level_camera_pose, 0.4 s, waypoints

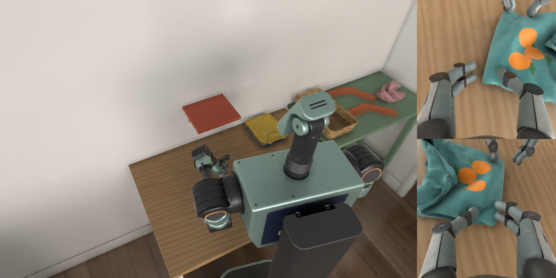R 193 1245 872, -63 77 5, -14 -18 97, 29, tips 0 -24 145, 12 23 147, -12 23 147. L 54 1248 907, 50 86 13, 18 5 -98, 37, tips 0 28 146, 12 -27 147, -12 -27 147. Base. Camera 1297, -2 74 68, 100 3 0
R548811468437577505486482597029t500500500i500500500m500500500 L513812477550586513518505402037t500500500i500500500m500500500 B500500500

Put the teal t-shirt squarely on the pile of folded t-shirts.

R548816468438579505484482597029m500500499 L514817477549587507511502401037
